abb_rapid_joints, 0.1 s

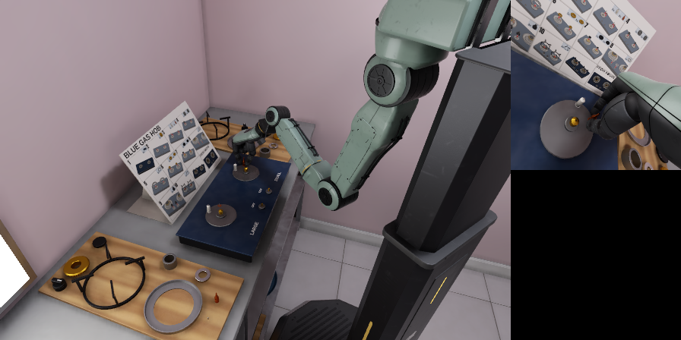R joints 1 8 106 18 -81 -27, 606 74 88, 2 2 -100, 88 48 3, 2, tips 20 39 148, 22 68 150, 9 54 79, -13 50 70. Torso joints 687. Base. Camera -322 630 865, 66 -44 -61, -54 -84 1
MoveAbsJ [0.8,8.4,106.5,18.4,-80.7,-27.0], vmax, fine, tool0;
g_MoveTo 2.5;
Set_thumb [19.6,39.4,148.4];
Set_index [22.0,68.4,150.1];
Set_middle [8.5,53.6,78.5];
Set_ring [-13.4,50.3,69.7];
Set_torso [687.4];
Set_base [0.0,0.0,0.0];

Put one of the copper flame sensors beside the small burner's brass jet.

g_MoveTo 3.7;
Set_thumb [20.6,38.0,148.4];
Set_index [21.9,69.3,150.1];
Set_middle [8.5,53.6,78.2];
Set_ring [-13.5,50.7,69.4];
